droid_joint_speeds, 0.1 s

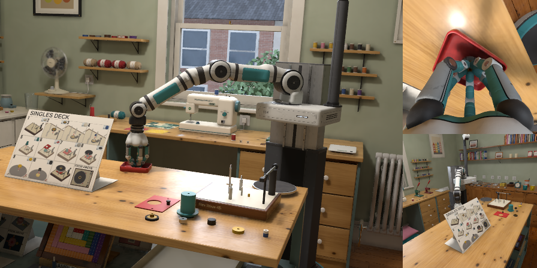R joints 40 78 45 0 57 -140, 610 -459 28, 0 0 -100, -17 99 0, 10, tips 0 -13 146, 12 -4 146, 8 11 146, -8 11 146, -13 -4 146. Torso joints 781. Base. Camera 2075 937 538, -80 -57 -17, -59 81 5

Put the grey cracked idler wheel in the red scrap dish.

[0.00, 0.00, 0.00, 0.00, 0.00, 0.00, 1.00, 0.000, 0.000, 0.000, 0.000, 0.000, 0.000, 0.000, 0.000, 0.000, 0.000, 0.000, 0.000, 0.000, 0.000, 0.000, 0.000, 0.000, 0.000, 0.00]
